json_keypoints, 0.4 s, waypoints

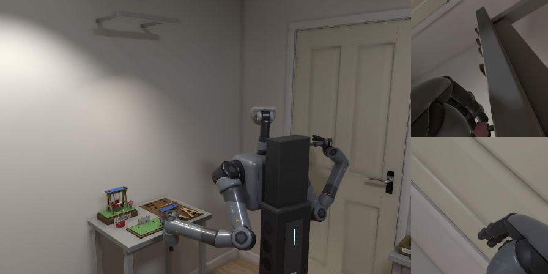R 242 -533 377, 94 35 3, 34 -92 20, 96, tips 17 -13 122, 29 106 123, 6 107 125, -18 107 121. L 367 396 46, 97 23 -5, -24 93 -28, 17, tips 16 -30 123, 25 -64 125, 6 -64 124, -14 -43 56. Base. Camera -1169 1048 776, 85 -50 -18, -51 -86 0
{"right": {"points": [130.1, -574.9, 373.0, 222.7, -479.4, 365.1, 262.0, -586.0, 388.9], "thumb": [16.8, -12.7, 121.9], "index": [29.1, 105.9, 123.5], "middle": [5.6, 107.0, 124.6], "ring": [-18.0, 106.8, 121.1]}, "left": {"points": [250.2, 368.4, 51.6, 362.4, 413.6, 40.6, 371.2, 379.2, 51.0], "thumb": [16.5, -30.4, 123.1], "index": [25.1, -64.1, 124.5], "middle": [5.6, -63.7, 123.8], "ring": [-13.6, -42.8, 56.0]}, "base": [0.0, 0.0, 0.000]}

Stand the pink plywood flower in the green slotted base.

{"right": {"points": [130.3, -574.6, 373.1, 222.9, -479.1, 365.2, 262.2, -585.6, 388.9]}, "left": {"points": [245.7, 368.0, 34.1, 359.9, 406.6, 36.4, 364.6, 385.8, 42.6], "thumb": [19.0, -43.6, 119.2], "index": [24.1, -56.7, 122.5], "middle": [5.6, -56.9, 120.7], "ring": [-13.5, -42.8, 55.9]}}
